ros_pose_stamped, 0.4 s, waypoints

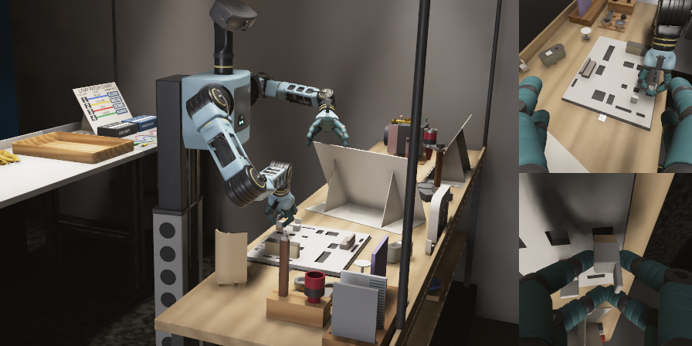R 247 54 26, -5 48 -88, -98 15 13, 16, tips 19 -15 130, 19 17 130, -19 5 126, -19 -5 126. L 364 243 274, 16 -84 -53, -98 -19 0, 112, tips 19 66 131, 19 -66 131, -19 -66 131, -19 66 131. Base. Camera 680 -2048 743, -23 94 -25, 97 24 2
right_pose: {position: {x: 0.2467, y: 0.0540, z: 0.0263}, orientation: {x: -0.621, y: 0.744, z: 0.205, w: 0.140}}
right_gripper: {position: 0.0159}
right_thumb: {thumb_x: 0.0191, thumb_y: -0.0150, thumb_z: 0.1295}
right_index: {index_x: 0.0186, index_y: 0.0171, index_z: 0.1303}
right_middle: {middle_x: -0.0186, middle_y: 0.0049, middle_z: 0.1262}
right_ring: {ring_x: -0.0186, ring_y: -0.0048, ring_z: 0.1258}
left_pose: {position: {x: 0.3640, y: 0.2434, z: 0.2739}, orientation: {x: 0.673, y: -0.558, z: 0.374, w: 0.310}}
left_gripper: {position: 0.1117}
left_thumb: {thumb_x: 0.0186, thumb_y: 0.0661, thumb_z: 0.1310}
left_index: {index_x: 0.0186, index_y: -0.0661, index_z: 0.1310}
left_middle: {middle_x: -0.0186, middle_y: -0.0661, middle_z: 0.1310}
left_ring: {ring_x: -0.0186, ring_y: 0.0661, ring_z: 0.1310}
base: {forward: 0.0000, left: 0.0000, turn_left: 0.000}

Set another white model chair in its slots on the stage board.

right_pose: {position: {x: 0.2490, y: 0.0533, z: 0.0182}, orientation: {x: -0.625, y: 0.737, z: 0.217, w: 0.138}}
right_gripper: {position: 0.0010}
right_thumb: {thumb_x: 0.0191, thumb_y: 0.0101, thumb_z: 0.1165}
right_index: {index_x: 0.0186, index_y: -0.0238, index_z: 0.1023}
right_middle: {middle_x: -0.0186, middle_y: -0.0206, middle_z: 0.1081}
right_ring: {ring_x: -0.0186, ring_y: 0.0204, ring_z: 0.1083}
left_pose: {position: {x: 0.3641, y: 0.2434, z: 0.2738}, orientation: {x: 0.673, y: -0.558, z: 0.374, w: 0.310}}
base: {forward: 0.0003, left: 0.0001, turn_left: 0.000}
